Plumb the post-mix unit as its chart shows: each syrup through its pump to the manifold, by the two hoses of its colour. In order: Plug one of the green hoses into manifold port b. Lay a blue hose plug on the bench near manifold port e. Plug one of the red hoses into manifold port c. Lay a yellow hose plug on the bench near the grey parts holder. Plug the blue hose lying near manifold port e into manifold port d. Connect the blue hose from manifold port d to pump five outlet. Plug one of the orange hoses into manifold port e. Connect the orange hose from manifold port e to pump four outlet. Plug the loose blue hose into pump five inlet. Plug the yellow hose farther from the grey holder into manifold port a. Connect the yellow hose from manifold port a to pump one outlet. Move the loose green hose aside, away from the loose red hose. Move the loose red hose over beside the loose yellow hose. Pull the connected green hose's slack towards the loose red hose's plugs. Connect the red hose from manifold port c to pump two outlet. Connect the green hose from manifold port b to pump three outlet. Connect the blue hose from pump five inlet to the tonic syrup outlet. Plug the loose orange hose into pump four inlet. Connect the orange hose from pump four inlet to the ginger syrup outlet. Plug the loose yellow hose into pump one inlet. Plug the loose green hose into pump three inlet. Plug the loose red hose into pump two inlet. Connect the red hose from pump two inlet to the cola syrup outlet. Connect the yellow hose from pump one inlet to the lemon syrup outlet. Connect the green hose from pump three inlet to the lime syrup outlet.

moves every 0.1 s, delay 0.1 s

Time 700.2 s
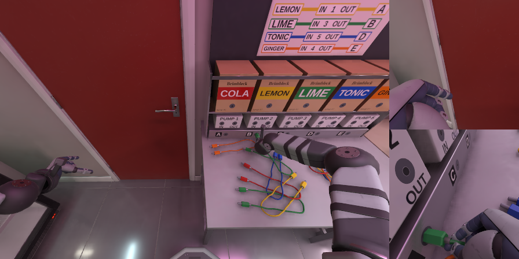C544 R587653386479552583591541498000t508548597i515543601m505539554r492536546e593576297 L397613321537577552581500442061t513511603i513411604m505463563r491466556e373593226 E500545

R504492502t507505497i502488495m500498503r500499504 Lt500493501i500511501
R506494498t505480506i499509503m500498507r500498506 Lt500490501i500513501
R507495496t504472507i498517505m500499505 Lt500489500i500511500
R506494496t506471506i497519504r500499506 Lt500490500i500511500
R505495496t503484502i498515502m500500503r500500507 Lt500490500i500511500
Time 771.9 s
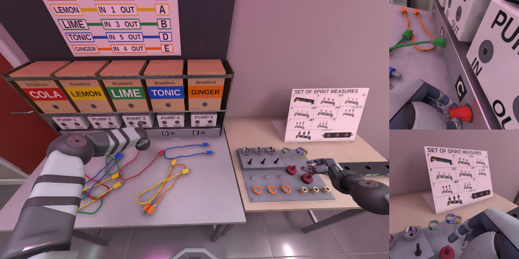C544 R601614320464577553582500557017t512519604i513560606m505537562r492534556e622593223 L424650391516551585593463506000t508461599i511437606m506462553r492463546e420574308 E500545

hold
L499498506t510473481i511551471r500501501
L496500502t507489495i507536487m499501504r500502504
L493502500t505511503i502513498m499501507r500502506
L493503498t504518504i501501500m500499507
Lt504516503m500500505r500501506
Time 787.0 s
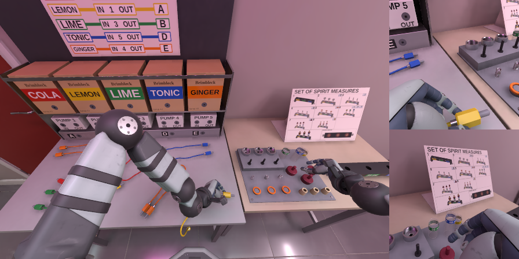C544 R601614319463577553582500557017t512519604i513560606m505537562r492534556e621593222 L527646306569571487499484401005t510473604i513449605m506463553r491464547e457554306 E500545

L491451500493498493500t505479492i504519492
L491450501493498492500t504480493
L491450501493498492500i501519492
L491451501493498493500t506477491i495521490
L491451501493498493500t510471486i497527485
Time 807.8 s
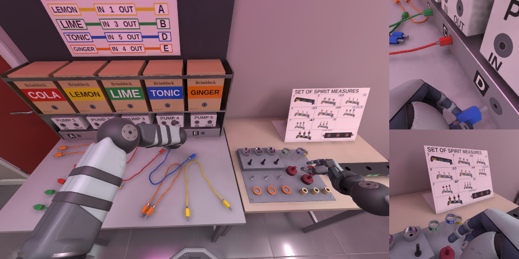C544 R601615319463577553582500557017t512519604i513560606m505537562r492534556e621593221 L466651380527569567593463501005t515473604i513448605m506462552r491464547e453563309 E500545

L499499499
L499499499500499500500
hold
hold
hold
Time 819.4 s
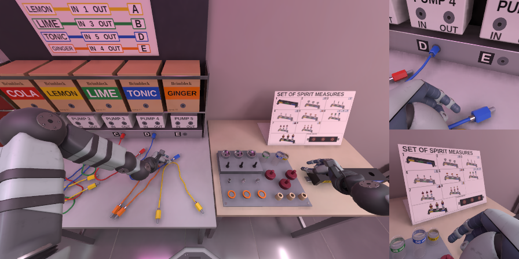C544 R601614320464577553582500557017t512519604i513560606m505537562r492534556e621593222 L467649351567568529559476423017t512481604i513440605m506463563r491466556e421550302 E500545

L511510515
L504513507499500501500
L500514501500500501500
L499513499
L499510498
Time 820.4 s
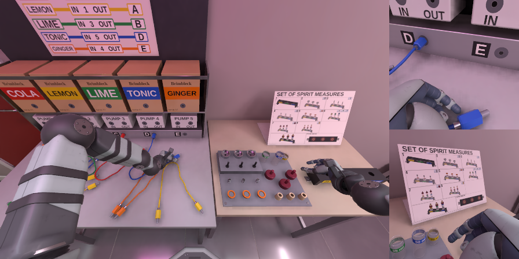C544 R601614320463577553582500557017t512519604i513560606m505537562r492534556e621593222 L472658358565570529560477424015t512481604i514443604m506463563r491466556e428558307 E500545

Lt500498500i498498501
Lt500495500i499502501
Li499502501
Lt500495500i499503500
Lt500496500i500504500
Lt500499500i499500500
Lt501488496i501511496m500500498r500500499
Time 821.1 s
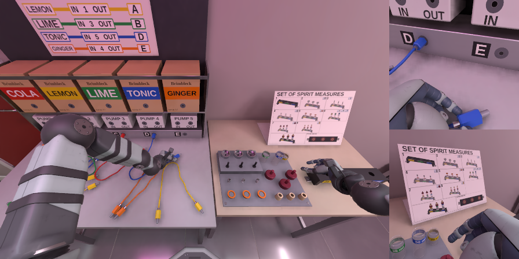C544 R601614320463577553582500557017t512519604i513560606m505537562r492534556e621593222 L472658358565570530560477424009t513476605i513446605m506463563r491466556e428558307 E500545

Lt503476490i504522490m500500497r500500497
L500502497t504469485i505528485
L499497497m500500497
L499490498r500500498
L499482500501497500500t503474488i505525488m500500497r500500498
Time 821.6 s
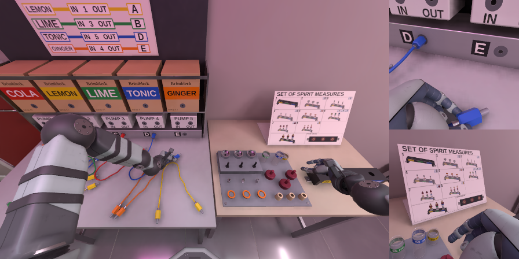C544 R601614319463577553582500557017t512519604i513560606m505537562r492534556e621593221 L472658357565571528560476424005t513474604i514449604m506463559r491466553e428557306 E500545

L499479500502494501500t502481493i503518493r500500498
L503482502502489502500t502488496i502512496m500500497r500500498
L508486505502484503500r500500498
L511487507503481503500t503487496i499515495m500500498r500499498
L511486508503480503500t504483494i501518493m500500498r500499498
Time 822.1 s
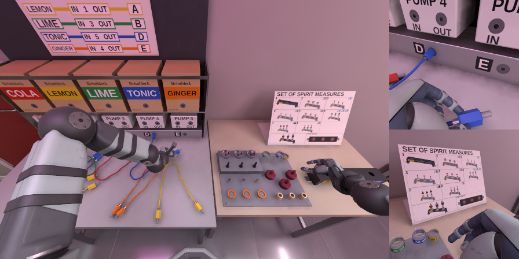C544 R601614319464577553582500557017t512519604i513560606m505537562r492534556e621593222 L473650359559571538569479431005t512474604i516448605m506463556r491466550e434552306 E500545

L511484508501480502500t504479492i502520491r500499498
L512482507499480499500t504475490i503522489m500499498
L513479506498481495500t505473488i503525487r500499499
L513477506496483492500t506474489i500523488
L513476506495486489500t507482494i501516494r500499499
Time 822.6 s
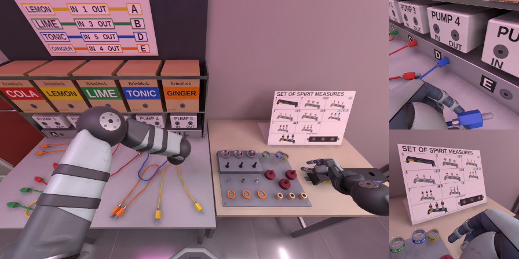C544 R601614319463577553582500557017t512519604i513560606m505537562r492534556e621593221 L479641364540571558591480463005t510474604i515450604m506462553r491464547e449552306 E500545

L513475505496488486500t507486496i501511497
L513476505497488485500i501511496
L514480506497488485500t504486495
L516488510497489485500t502487496
L516497514498490486500
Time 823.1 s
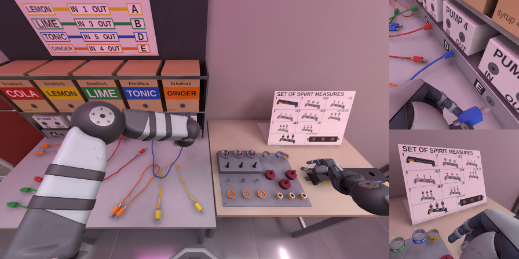C544 R601614319464577553582500557017t512519604i513560606m505537562r492534556e621593222 L487628368542566562589455488006t515474604i514448605m506462552r491463546e450548305 E500545

L510504519499493491500
L503507522500496495500
L499505518
L499503511500500498500
L499501504
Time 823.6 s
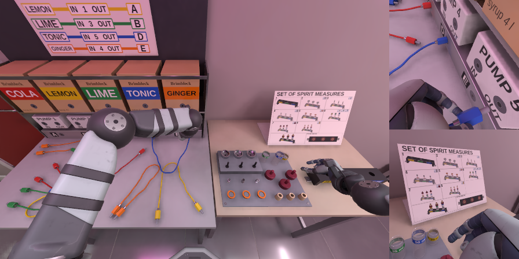C544 R601614319463577553582500557017t512519604i513560606m505537562r492534556e621593221 L492630378544561566582442499006t514474604i514448605m506462552r491463546e453554306 E500545

hold
hold
Lt500487496
hold
hold
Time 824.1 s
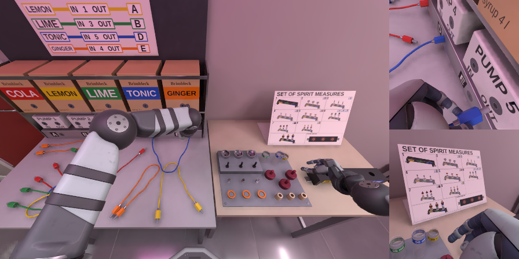C544 R601614319463577553582500557017t512519604i513560606m505537562r492534556e621593221 L492630380545561566581441499006t514474604i514448605m506462552r491463546e453555307 E500545

L498499499
hold
hold
hold
hold
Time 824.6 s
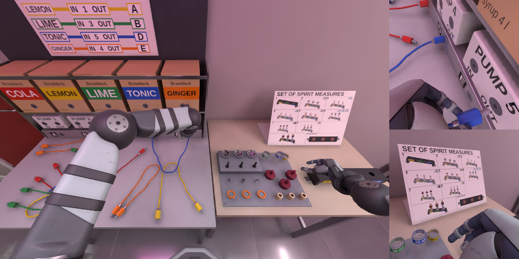C544 R601614319463577553582500557017t512519604i513560606m505537562r492534556e621593221 L492630380545561566581441499006t512474604i514448605m506462552r491463546e453555307 E500545

hold
L499499500500498500500
L499499502499497500500
L500500504498497500500
L500500504497497500500
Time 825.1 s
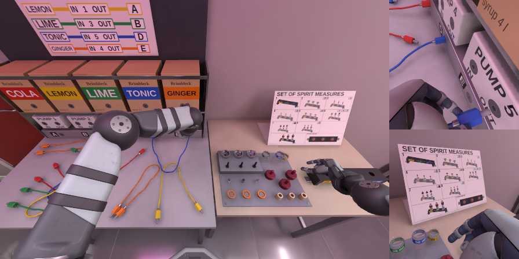C544 R601614319463577553582500557017t512519604i513560606m505537562r492534556e621593221 L492630381543561566581441502006t512474604i514448605m506462552r491463546e455556307 E500545

L499500503
L499499502499498500500t504487496
L499499502
L499499503
L499499503501499500500
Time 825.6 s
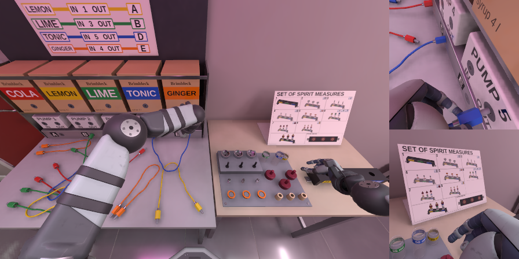C544 R601614319463577553582500557017t512519604i513560606m505537562r492534556e621593221 L492630383540563566581442506006t513474604i514448605m506462552r491463546e459558307 E500545

L499499502503498500500
L499500502505497499500
L499500502506496499500t503484494i502516494
Lt504481493i503519492
L499499501502499500500t505478491i504522490
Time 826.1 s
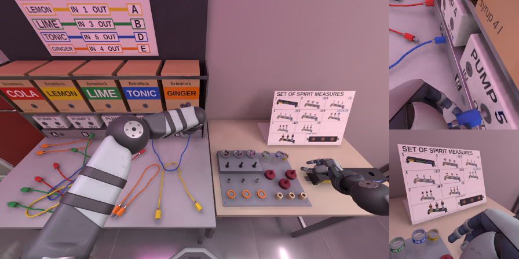C544 R601614320463577553582500557017t512519604i513560606m505537562r492534556e621593222 L492630385538559572580441506006t512474604i513448605m506462552r491463546e460559307 E500545

Lt506475489i505525488
Lt506473487i505527486
L498499501501499500500t507467482i507533480
L499499501503497500500t509460474i510539471
L500499502506496500500t509459472i510540469
L500498503508495500500t509458471i511542467
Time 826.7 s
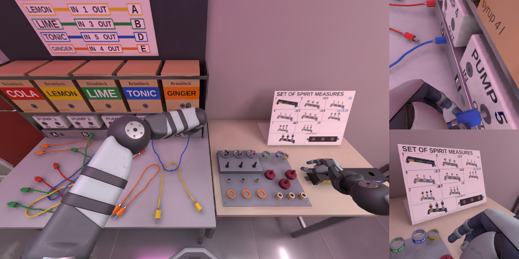C544 R601614320463577553582500557017t512519604i513560606m505537562r492534556e621593222 L492630385536557574581441507004t512472603i513448605m506462552r491463546e461559307 E500545

L500498503509494500500t508459471i511543468
L500498504511492500500t508460472
L500498505511492499500
L501497506508495499500
L501495507
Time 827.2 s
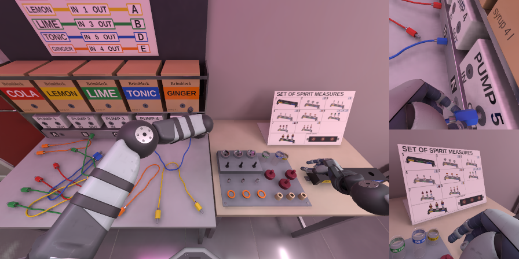C544 R601614320463577553582500557017t512519604i513560606m505537562r492534556e621593222 L493630386527545585580440506002t510467602i512444605m506462552r491463546e465563306 E500545

L501494509502499500500
L501494511
L501495512t510466475i512549467
L501495512
L500495512
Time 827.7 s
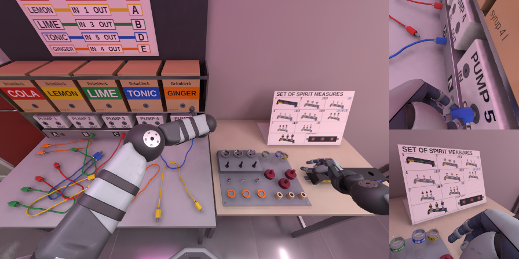C544 R601614320463577553582500557017t512519604i513560606m505537562r492534556e621593223 L495629388525543586580440507000t509463600i512439605m506462552r491463547e469565307 E500545

L500495513
L499495513
L499494513t510470478
L500494510
L499494511
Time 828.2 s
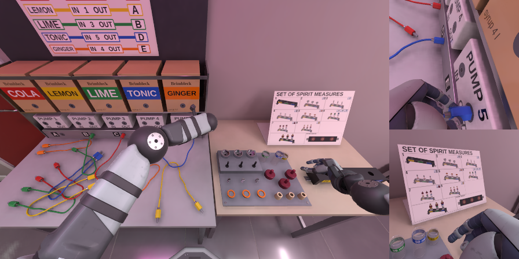C544 R601614320463577553582500557017t512519604i513560606m505537562r492534556e621593223 L495628390525544586580440508000t509460599i511436605m506462552r492463547e470566306 E500545

hold
hold
L496499506t509473480i512554469r500501500
L493502502t507482489i509547479m500501502r500501502
L491505500t505503501i504525495m500502506r500501504
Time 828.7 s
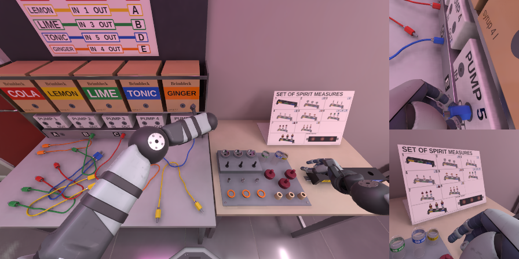C544 R601614320463577553582500557017t512519604i513560606m505537562r492534556e621593223 L495628390525543586579440507000t509459599i511436605m506462552r492463547e470566306 E500545

L491505499t503518504i501506500m499500507r500503506
L494503500t504517503i501499500m499499506r500502506
L497500498t503514502i500496500m500500502r500501507
L499495490499501500500t501507501m500500502r500500506
L499489482497503500500t500501500i500499500m500500502r500499505
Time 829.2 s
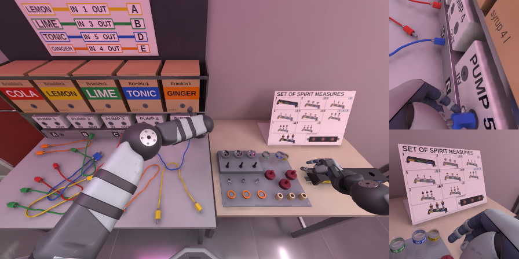C544 R601614319464577553582500557017t512519604i513560606m505537562r492534556e621593222 L493630388525542587579439506016t513480604i513441605m505463560r492467554e466564306 E500545

L499485474496504500500
L498483467495504499500r500500499
L500487457496503499500m500500501r500500498
L502492449497501500500r500500498e498471490
L503496445e508469486
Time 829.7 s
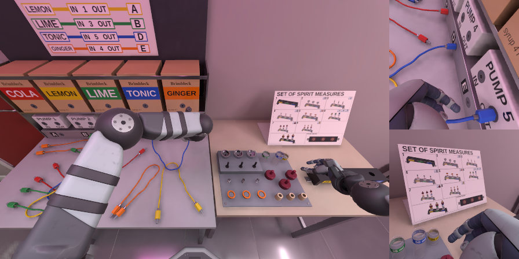C544 R601614319463577553582500557017t512519604i513560606m505537562r492534556e621593221 L493623373531548582579439505017t513482604i513440605m505463562r492466557e457552305 E500545

L503498443498500500500r500500499e512471484
L503498442498500500500e515474482
L501499444e518478482
L500500455499499500500e515486487
L500500469
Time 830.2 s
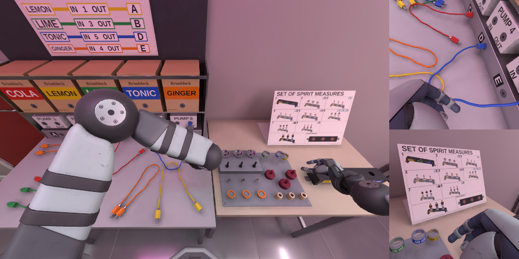C544 R601614319463577553582500557017t512519604i513560606m505537562r492534556e621593222 L494622343531550581579440506017t513482604i513440605m505463562r492466556e463537297 E500545

L500500484
L500499495499500500500
hold
hold
hold
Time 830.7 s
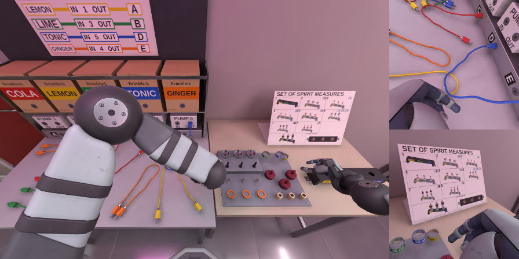C544 R601614320463577553582500557017t512519604i513560606m505537562r492534556e621593222 L495622335531551580579440508017t513482604i513440605m505463562r492466556e465535295 E500545

L498499499
L497498501500501500500
L495496503499502501500
L492494504499502501500e489499503
L489493506499503501500e484499504
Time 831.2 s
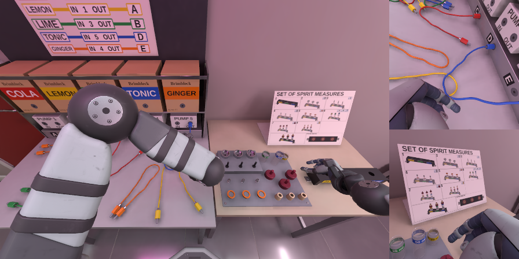C544 R601614320463577553582500557017t512519604i513560606m505537562r492534556e621593222 L493621337532552579580441507017t513482604i513440605m505463562r492466556e463534295 E500545

L487491507499504501500e480498503
L485489509499505501500e476496502
L483487510498505501500e472496502
L480486510498506502500e468497502
L477486510499507502500e464499500
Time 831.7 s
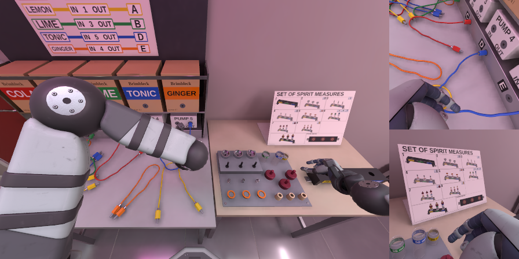C544 R601614320463577553582500557017t512519604i513560606m505537562r492534556e621593222 L486616342537555575582443502017t513482604i513440605m505463562r492466556e451532296 E500545

L473485510499508502500e460500498
L470484510499508503500e457500496
L468484509500508503500e456502493
L466485507500509503500e454505490
L464485506501510504500e452508487
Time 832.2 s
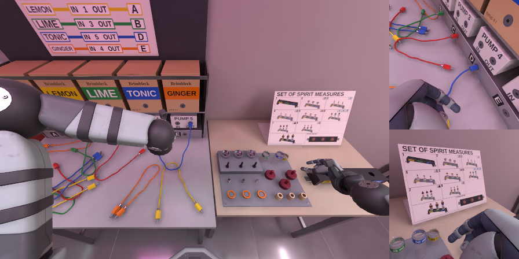C544 R601614319463577553582500557017t512519604i513560606m505537562r492534556e621593221 L472608347545558568584447490017t513482604i513440605m505463562r492466556e429532295 E500545

L461486504501510504500e451510483
L459488502501509504500e452513480
L458490499502509505500e452516477
L458492497503510505500e454520474
L457493494503509506500e456523471
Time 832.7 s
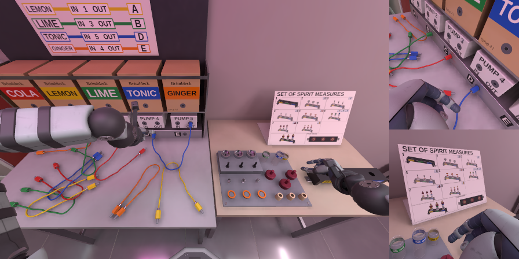C544 R601614319463577553582500557017t512519604i513560606m505537562r492534556e621593222 L453602349551561561585453476017t513482604i513440605m505463562r492466556e402538285 E500545

L457495491503509507500e461525469
L458498489503509507500e463529466
L459500487503508507500e467530464
L460502485503507508500e473530464
L462504484504506508500e477532463
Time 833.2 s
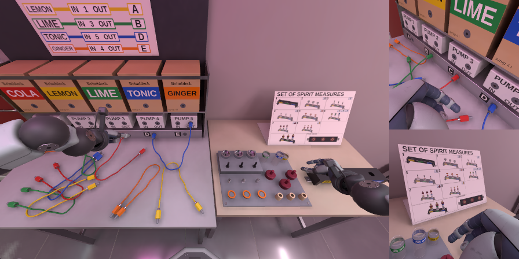C544 R601614320463577553582500557017t512519604i513560606m505537562r492534556e621593222 L429600344553564555584466458017t513482604i513440605m505463562r492466556e381552267 E500545

L465506482503506508500e481533463
L468507481503505508500
L470508480502505509500
L473509481502504509500
L476510481502503508500
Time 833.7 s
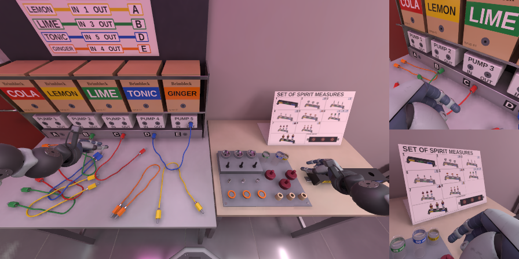C544 R601614320464577553582500557017t512519604i513560606m505537562r492534556e622593222 L411605335549569554583482448017t513482604i513440605m505463562r492466556e371570247 E500545

L479510481501503507500
L481510482501503507500
L484510483501502507500
L486510484500501506500
L488509486500501505500
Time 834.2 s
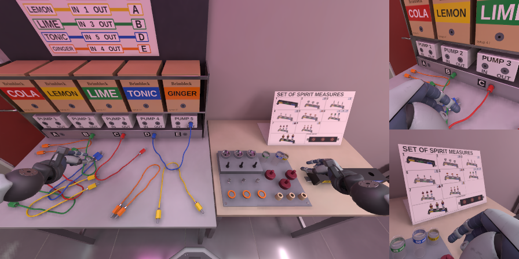C544 R601614320464577553582500557017t512519604i513560606m505537562r492534556e622593222 L400610326542574553582494443017t513482604i513440605m505463562r492466556e371585232 E500545

L491507488500501504500
L493506490500501503500
L495504492500501503500
L497503494
hold
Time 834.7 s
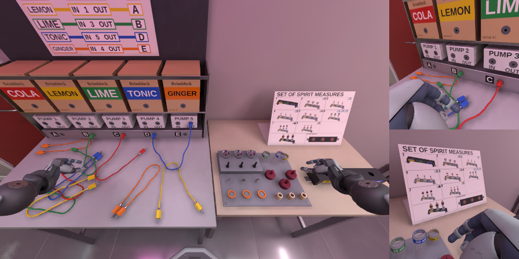C544 R601614320464577553582500557017t512519604i513560606m505537562r492534556e622593222 L396614321538576552581500442017t513482604i513440605m505463562r492466556e374593224 E500545

L499500498
hold
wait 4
L501499499
hold
L501500499
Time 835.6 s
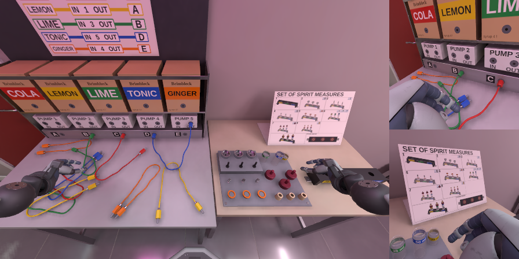C544 R601614320464577553582500557017t512519604i513560606m505537562r492534556e622593222 L395614320538576552581500442017t513482604i513440605m505463562r492466556e374593223 E500545

hold
hold
B500501500
B500508500
B500520499
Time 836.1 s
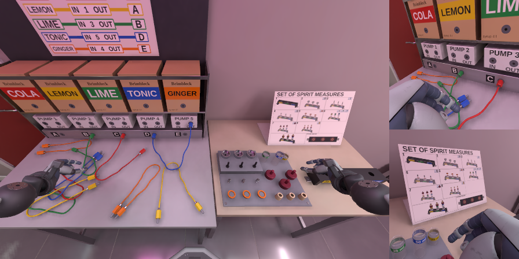C544 R601614320464577553582500557017t512519604i513560606m505537562r492534556e621593222 L396614320538577552581500442017t513482604i513440605m505463562r492466556e374593223 E500545

L497500499500500500500 B500532499
L493502499 B501542499
B501551499
B500556499
B500559499
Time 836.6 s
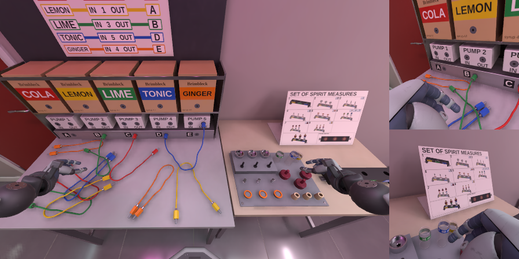C544 R601614320463577553582500557017t512519604i513560606m505537562r492534556e621593223 L395614320537577552581500442017t513482604i513440605m505463562r492466556e373594223 E500545

B501559499
B501557499
B500552499
B500544499
B500534499
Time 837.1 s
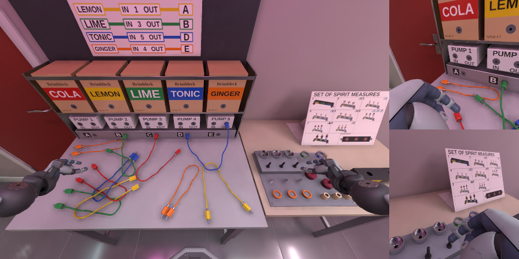C544 R602614320464577553582500557017t512519604i513560606m505537562r492534556e625593222 L396615320538577552581500442017t513482604i513440605m505463562r492466556e377593223 E500545

B500522499
B500510500
hold
hold
hold
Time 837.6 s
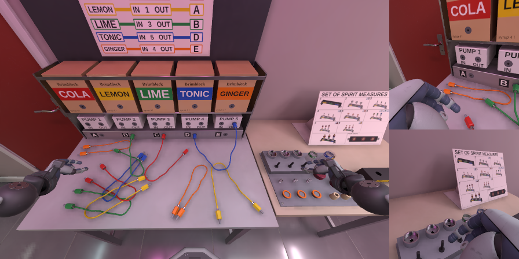C544 R602614320464577553583500556017t512519604i513560606m505537562r492534556e622593222 L396614320537577552581500442017t513482604i513440605m505463562r492466556e374593223 E500545

hold
hold
L498500499
hold
hold
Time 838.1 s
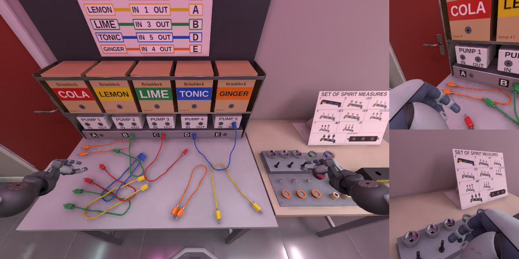C544 R602614320464577553582500557017t512519604i513560606m505537562r492534556e622593222 L396614320537577552581500442017t513482604i513440605m505463562r492466556e374593223 E500545

hold
hold
R499499499
R497499501500498500500
R493499505499496499500
R490499508498493499500
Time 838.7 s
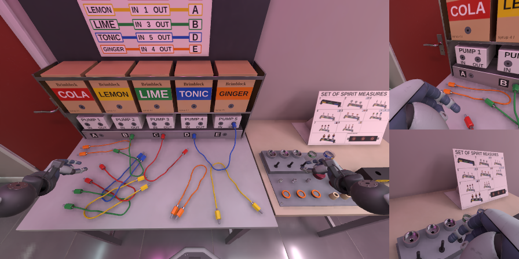C544 R601614320463577552582500558017t512519604i513560606m505537562r492534556e622593222 L396614320537577552581500442017t513482604i513440605m505463562r492466556e374593223 E500545

R486500510497491499500
R481500513496489499500e507479516
R475501515496486499500e505475521
R470502516495484499500e504474526
R466504517495482499500
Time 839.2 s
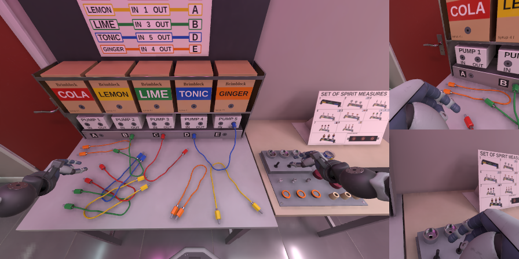C544 R592615327456580540570502572017t512519604i513560606m505537562r492534556e624583231 L396614320537577552581500442017t513482604i513440605m505463562r492466556e374593223 E500545

R461506517494480499500
R456509515494478499500
R451511513494476499500
R447513510494475500500
R444516507493474501500e483482548
